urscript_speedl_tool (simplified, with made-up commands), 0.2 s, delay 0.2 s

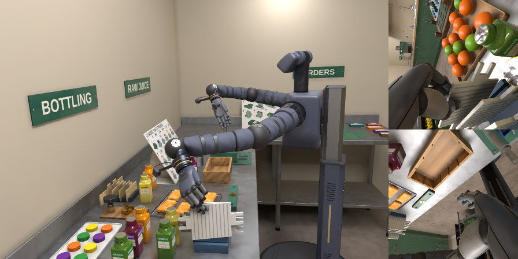R 118 281 1624, -2 12 -99, 37 92 10, 96, tips 15 -25 116, 21 119 116, 4 120 117, -12 119 114, -28 116 94. L 6 448 890, 57 82 -8, 14 0 99, 0, tips 14 -40 124, 18 -56 125, 4 -53 125, -10 -40 61, -21 -40 55. Base. Camera 1414, -1 21 98, 100 5 0

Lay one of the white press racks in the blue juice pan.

right: speedl(in_tool([0.036, 0.006, 0.001, 0.27, 0.91, -0.01]), a=5)
right: rq_move(0)
right: set_thumb([0.000, 0.015, 0.012])
right: set_index([0.000, 0.000, 0.000])
right: set_middle([0.000, 0.000, 0.000])
right: set_ring([0.000, 0.000, 0.000])
right: set_little([0.000, 0.000, 0.000])
left: speedl(in_tool([-0.097, -0.002, -0.170, 0.12, 0.02, 0.18]), a=5)
left: rq_move(255)
left: set_thumb([0.000, 0.000, 0.000])
left: set_index([0.000, 0.000, 0.000])
left: set_middle([-0.002, -0.001, 0.005])
left: set_ring([0.000, -0.004, -0.006])
left: set_little([-0.001, -0.001, -0.007])
set_base([0.000, 0.000, 0.00])
